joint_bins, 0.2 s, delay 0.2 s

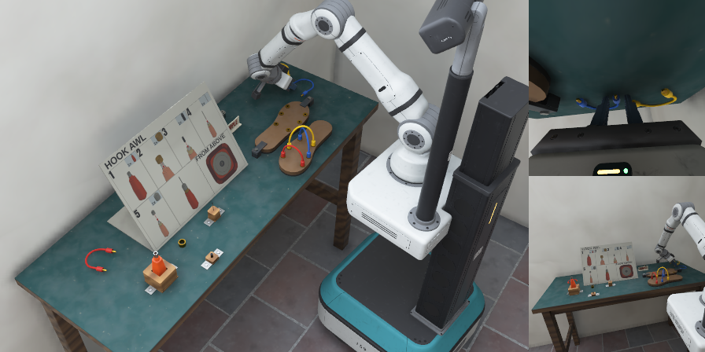R joints -9 45 98 128 -58 -44, 617 -59 16, 1 -67 -74, 100 1 0, 27. Torso joints 430. Base. Camera -571 1290 1486, 48 -49 -73, -73 -69 -2

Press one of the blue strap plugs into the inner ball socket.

123 122 129 126 129 130 69 128 128 128 128
